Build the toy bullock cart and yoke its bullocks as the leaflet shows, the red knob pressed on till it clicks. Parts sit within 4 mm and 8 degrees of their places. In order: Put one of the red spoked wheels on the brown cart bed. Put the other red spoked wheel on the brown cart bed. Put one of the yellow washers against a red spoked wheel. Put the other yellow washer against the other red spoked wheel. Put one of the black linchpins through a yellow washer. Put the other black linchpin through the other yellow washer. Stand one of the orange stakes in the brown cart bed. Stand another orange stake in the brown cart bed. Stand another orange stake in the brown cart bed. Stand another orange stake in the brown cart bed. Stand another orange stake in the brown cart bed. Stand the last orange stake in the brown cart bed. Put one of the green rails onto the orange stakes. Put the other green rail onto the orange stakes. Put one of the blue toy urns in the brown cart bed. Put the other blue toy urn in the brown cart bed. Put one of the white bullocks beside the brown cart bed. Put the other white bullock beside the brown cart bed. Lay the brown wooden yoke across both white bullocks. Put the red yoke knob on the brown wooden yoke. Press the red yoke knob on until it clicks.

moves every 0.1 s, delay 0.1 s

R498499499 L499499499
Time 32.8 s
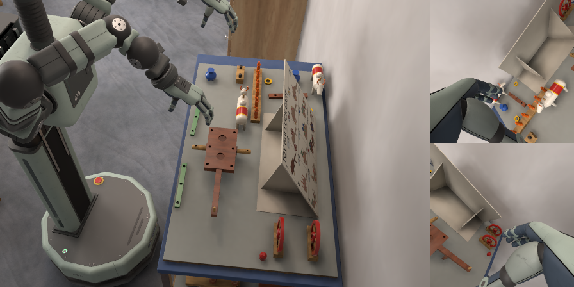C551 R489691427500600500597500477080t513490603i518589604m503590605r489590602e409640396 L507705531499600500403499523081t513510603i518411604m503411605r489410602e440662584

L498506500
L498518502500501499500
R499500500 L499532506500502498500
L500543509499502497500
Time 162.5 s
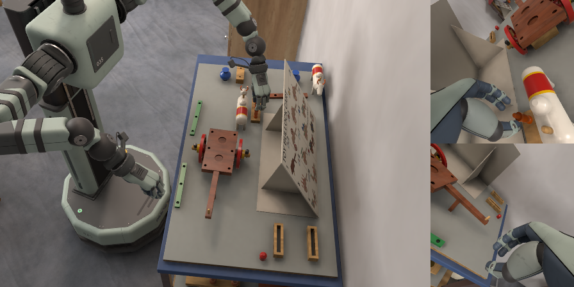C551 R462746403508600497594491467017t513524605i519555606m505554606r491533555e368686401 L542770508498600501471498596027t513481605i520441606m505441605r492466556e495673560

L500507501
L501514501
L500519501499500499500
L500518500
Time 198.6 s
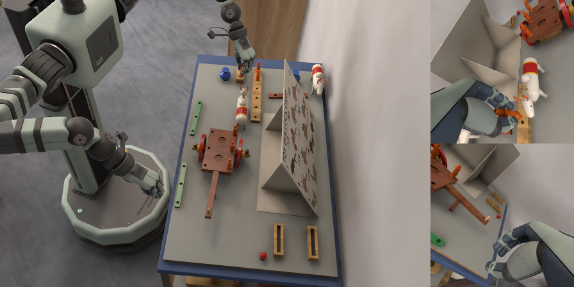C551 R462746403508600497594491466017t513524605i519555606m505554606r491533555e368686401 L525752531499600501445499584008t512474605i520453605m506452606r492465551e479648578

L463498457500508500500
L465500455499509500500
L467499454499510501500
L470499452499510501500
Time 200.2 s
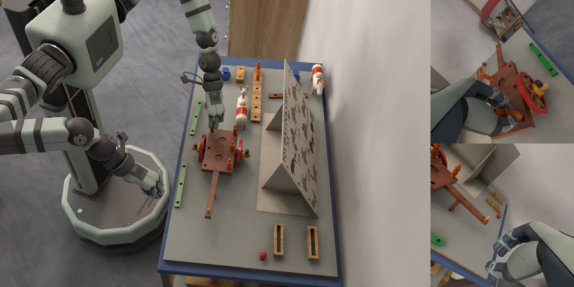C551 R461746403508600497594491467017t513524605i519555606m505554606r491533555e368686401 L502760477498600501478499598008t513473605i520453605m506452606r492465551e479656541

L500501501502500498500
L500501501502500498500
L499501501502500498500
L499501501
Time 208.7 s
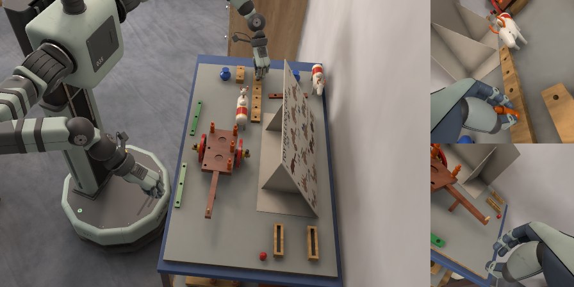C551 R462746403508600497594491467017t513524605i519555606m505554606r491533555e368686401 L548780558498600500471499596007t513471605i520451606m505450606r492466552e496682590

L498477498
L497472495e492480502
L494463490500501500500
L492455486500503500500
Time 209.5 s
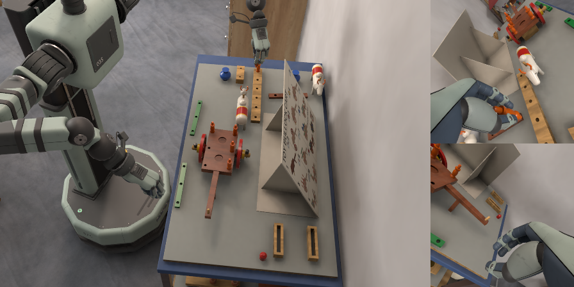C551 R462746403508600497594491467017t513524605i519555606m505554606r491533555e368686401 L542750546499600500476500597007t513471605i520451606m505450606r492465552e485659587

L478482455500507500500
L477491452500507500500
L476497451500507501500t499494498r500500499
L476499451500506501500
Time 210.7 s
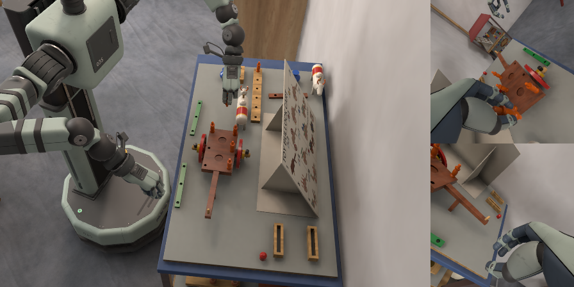C551 R462746403508600497594491466017t513524605i519555606m505554606r491533555e368686401 L512745485498600501504499600007t512471605i520452606m505450606r492465551e480652552

L476505453500507500500
L477512455500506500500
L480521461499505499500
L484528469499504499500
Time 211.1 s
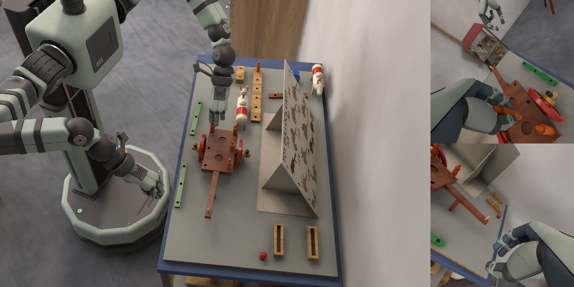C551 R462746403508600497594491466017t513524605i519555606m505554606r491533555e368686401 L502750467498600501513499599007t512471605i520452606m505450606r492465551e479658538

L490528481499503500500
L495523491
L498513498
hold
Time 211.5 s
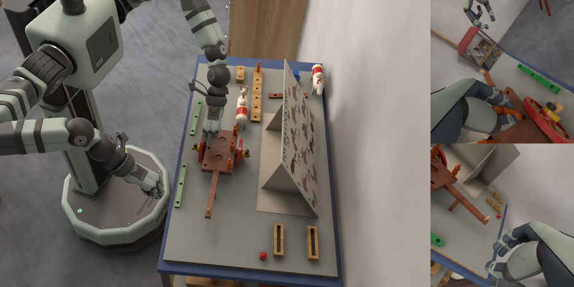C551 R462746403508600497594491467017t513524605i519555606m505554606r491533555e369686401 L499760461498600501516499599007t512471605i520452606m505450606r492465551e481666532

L499499501500500499500
hold
hold
L500500502498500500500
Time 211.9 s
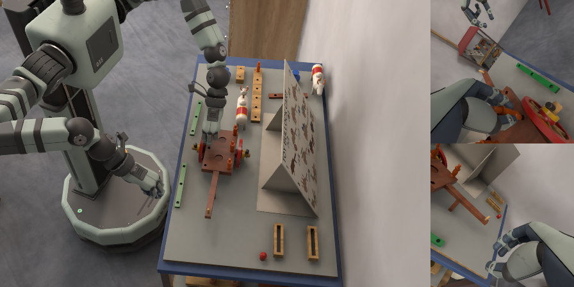C551 R462746403508600497594491467017t513524605i519555606m505554606r491533555e368686401 L499760461499600501516499599007t512471605i520452606m505450606r492465551e481666532

L500500502496500500500
L500501503496500500500
L499500502496500499500
L499500502
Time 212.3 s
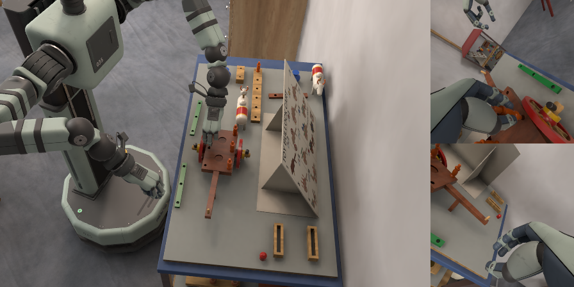C551 R462746403508600497594491467017t513524605i519555606m505554606r491533555e368686401 L500761461499600496516504599007t512471605i520452606m505450606r492465551e482666533

Lt501493498i500502499m500504498
hold
hold
hold
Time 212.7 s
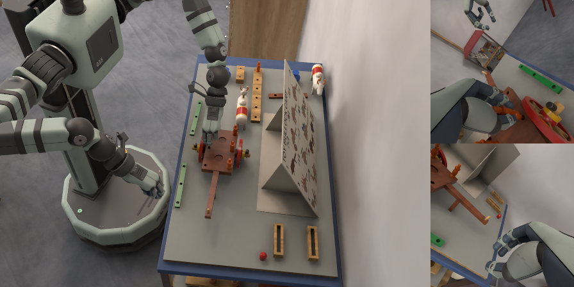C551 R462746403508600497594491466017t513524605i519555606m505554606r491533555e368686401 L499761461500600495516505599007t512471605i520451605m505450606r492465551e482666533

hold
L499499502
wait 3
L499501501
L499503501501500500500
L500505501
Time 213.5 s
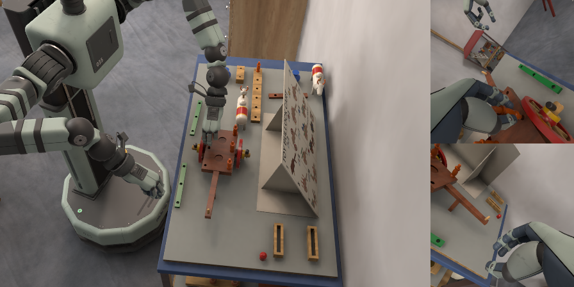C551 R462746403508600497594491467017t513524605i519555606m505554606r491533555e368686401 L499761461500600496516504599007t513471605i520451605m505450606r492465551e482666533

L500506501
L499508502
L499509502
L499506502
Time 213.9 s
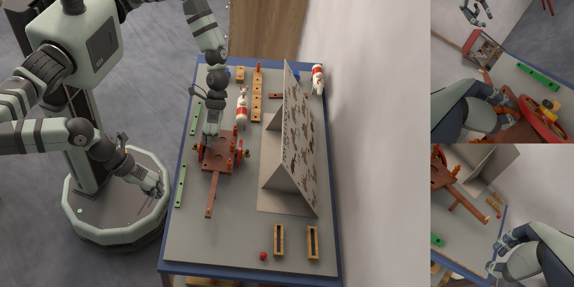C551 R462746403508600497594491466017t513524605i519555606m505554606r491533555e368686401 L499764461500600496516504599007t513471605i520451605m505450606r492465551e483669532

hold
hold
hold
Lt500497499i500501500m500502499
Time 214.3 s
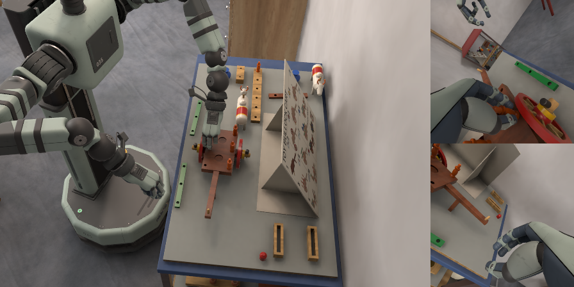C551 R462746403508600497594491467017t513524605i519555606m505554606r491533555e368686401 L499765461500600496516504599007t513471605i520451605m505450606r492465551e483669532

Lt500501500i500501500m500501500
Li500499500m500499500
hold
Lt500501500i500498500m500499500
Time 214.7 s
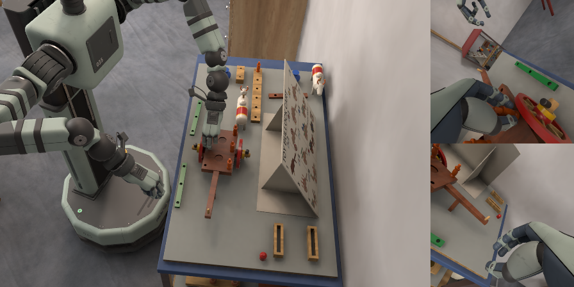C551 R462746403508600497594491467017t513524605i519555606m505554606r491533555e368686401 L499765461500600496516504599010t512472605i521450606m505449606r492465551e483669532

Li500498500m500498500
Lt500505500i500495500m500495500
Lt500506500i500494500m500494500r500500502
Lm500496499r500501503
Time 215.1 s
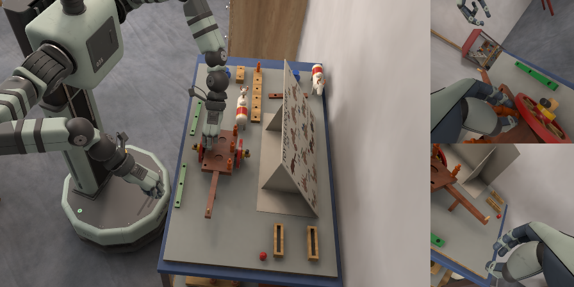C551 R462746403508600497594491467017t513524605i519555606m505554606r491533555e368686401 L499765461500600496516504599018t512476605i520446606m505445606r492465551e483669532

Lr500501504
hold
Li499500500
Lr500500501
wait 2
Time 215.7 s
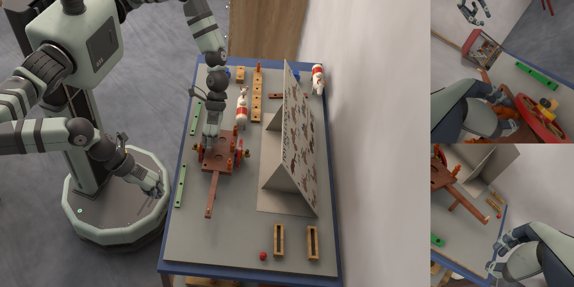C551 R462746403508600497594491467017t513524605i519555606m505554606r491533555e368686401 L499765461500600496516504599023t512478605i520444606m505443605r492467555e483669532

L500490501e501496505
L500479502i500499500
L501473506t500502500i500497500m500498500
L502473511499499500500
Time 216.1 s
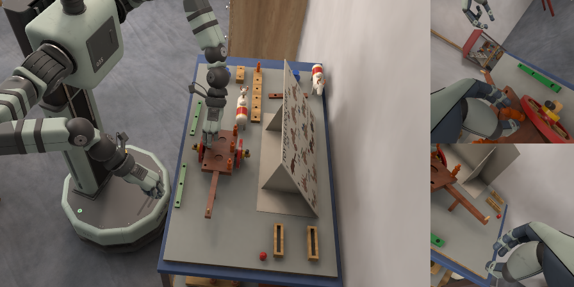C551 R462746403508600497594491467017t513524605i519555606m505554606r491533555e368686401 L500759462500600496516504599024t512479605i520443606m505443605r492467555e482665535

L508476524499497500500m500498500
L515480538499496500500
L520487548498495500500
L521493551498494501500
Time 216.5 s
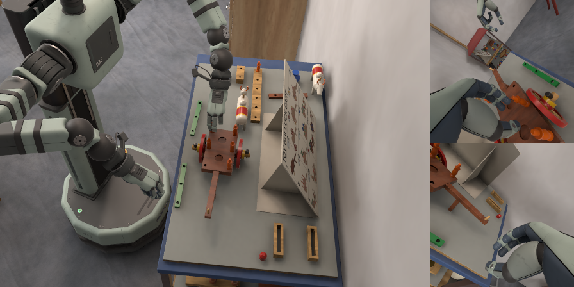C551 R462746403508600497594491467017t513524605i519555606m505554606r491533555e369686401 L505751475500600494511506599027t512480605i520441606m505441605r492467555e482657546

L521497552498494501500
L521499552498494500500
L521500552498494500500
L521500552498494500500
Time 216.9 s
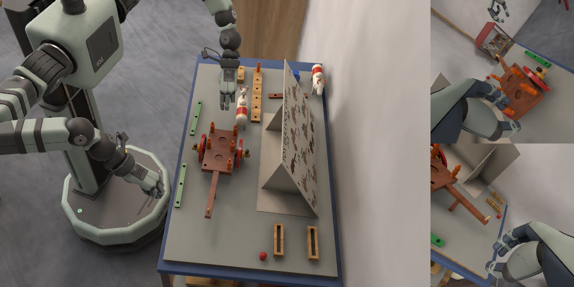C551 R462746403508600497594491467017t513524605i519555606m505554606r491533555e368686401 L515750495500600491502509600027t512480605i520441606m505441605r492467555e485655561

L521500553498494500500
L521500553498494500500
L521499552498494500500
L522499552498494500500
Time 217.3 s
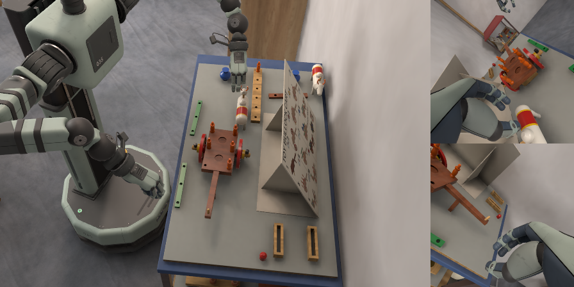C551 R462746403508600497594491467017t513524605i519555606m505554606r491533555e368686401 L524750516501599488493512599027t512480605i520441606m505441605r492467555e486656576

L521500552498494500500
L521500552498494500500
L521500552498494500500
L521500552498494500500
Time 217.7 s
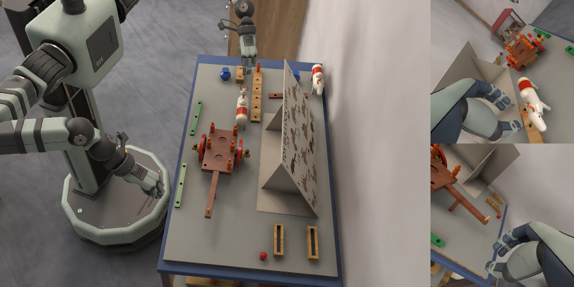C551 R462746403508600497594491467017t513524605i519555606m505554606r491533555e368686401 L534750537502599485484516598027t512480605i520441606m505441605r492467555e485660590

L520501552498494500500
L520504551499494500500
L519513547499495500500
L517524543498495500500
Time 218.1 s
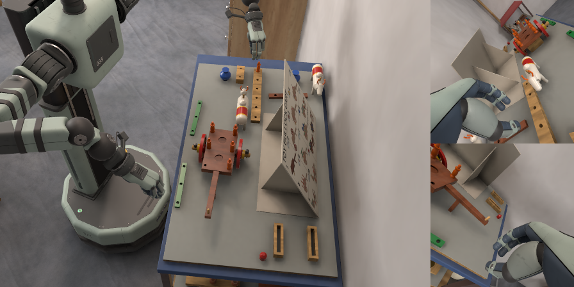C551 R462746403508600497594491467017t513524605i519555606m505554606r491533555e368686401 L543752558503598482477518596027t512480605i520441606m505441605r492467555e485667600

L515533537498496500500
L512536530499496499500
L507532519
L502524509
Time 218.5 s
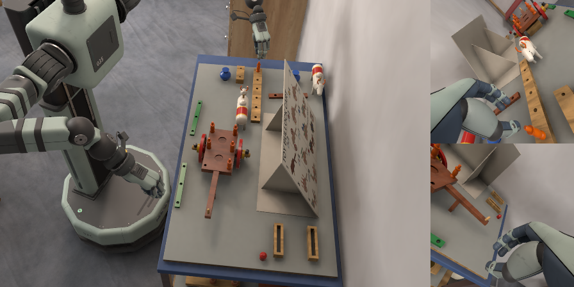C551 R462746403508600497594491467017t513524605i519555606m505554606r491533555e368686401 L549766570504598481472520594027t512480605i520441606m505441605r492467555e488682606

L500512503
L499503501500499500500
hold
L499499500
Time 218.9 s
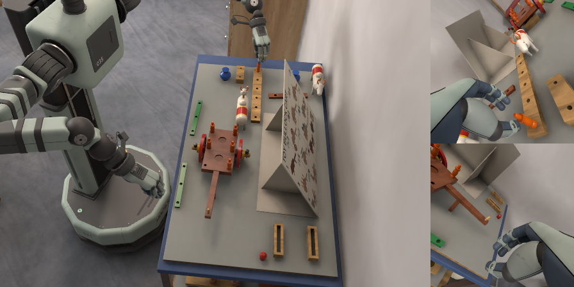C551 R462746403508600497594491467017t513524605i519555606m505554606r491533555e368686401 L549770571504598481471520594027t512480605i520441606m505441605r492467555e489685606

L499501499
L499507498
L499513497
L499517498
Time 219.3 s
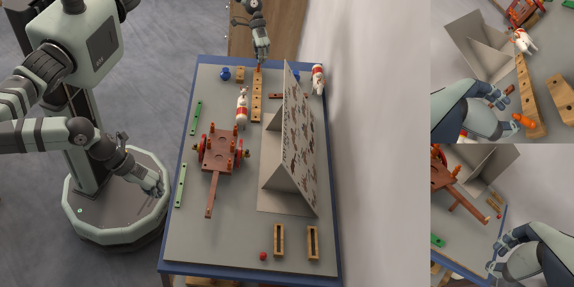C551 R462746403508600497594491467017t513524605i519555606m505554606r491533555e368686401 L549773570504598481471520594027t512480605i520441606m505441605r492467555e490687606

L499518499
L499517500
L499514500
L499508500
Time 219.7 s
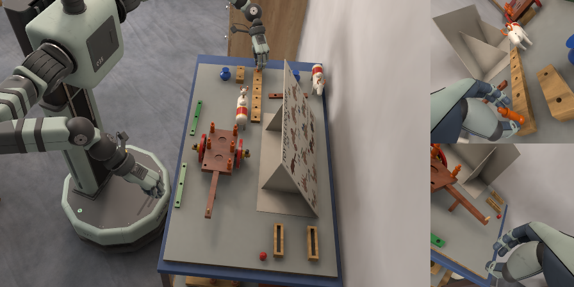C551 R462746403508600497594491467017t513524605i519555606m505554606r491533555e368686401 L549780570504598481471520594027t512480605i520441606m505441605r492467555e491693605

hold
hold
Lt500496500i500503500m500502500
Lt500492500i500506500m500505500
hold
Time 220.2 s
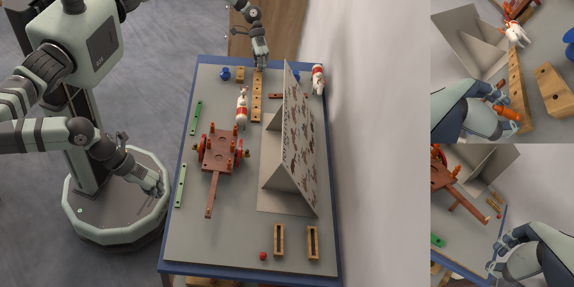C551 R462746403508600497594491467017t513524605i519555606m505554606r491533555e368686401 L549781570504598480471520594022t512477605i520443606m505443605r492467555e491694605

Lt500493500i500506500m500505500
Lt500493500i500506500m500505500
Lt500494500i500506500m500505500
Lt500497500i500507500m500505500
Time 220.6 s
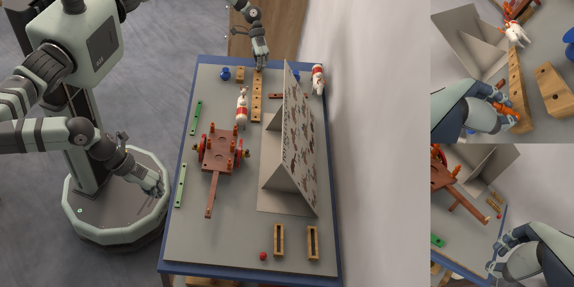C551 R462746403508600497594491467017t513524605i519555606m505554606r491533555e368686401 L549781570504598481471520594010t512471606i520450606m505448606r492467555e491694605

Lt501494498i500502499m500501499
Lt501492497i500502499m500501499r500499498
Lr500500498
Li499502499m500503499r500500497
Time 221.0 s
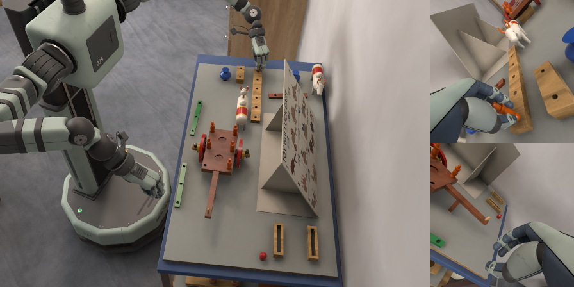C551 R462746403508600497594491467017t513524605i519555606m505554606r491533555e368686401 L549781570504598481471520594008t512469605i520451606m505448606r492466554e491694605

Lr500500498
hold
hold
hold
L499499499
